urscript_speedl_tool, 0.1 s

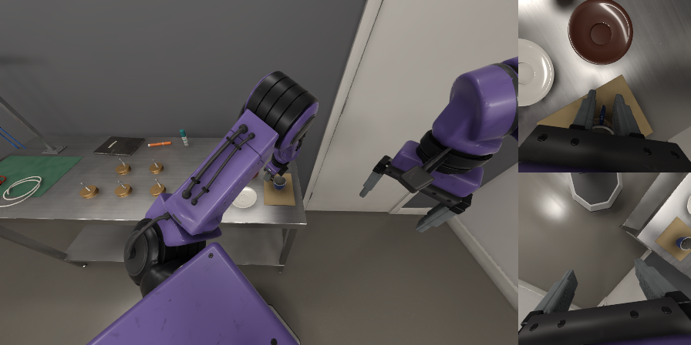R 263 290 186, 0 100 0, -69 0 72, 94. L 46 573 520, -26 94 22, 65 0 76, 30. Camera 614, 0 73 69, 100 0 0

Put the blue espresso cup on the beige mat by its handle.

speedl(in_tool([0.000, 0.000, 0.000, 0.00, 0.00, 0.00]), a=5) # right
rq_move(0) # right
speedl(in_tool([0.016, -0.003, -0.083, 0.00, 0.00, 0.00]), a=5) # left
rq_move(175) # left
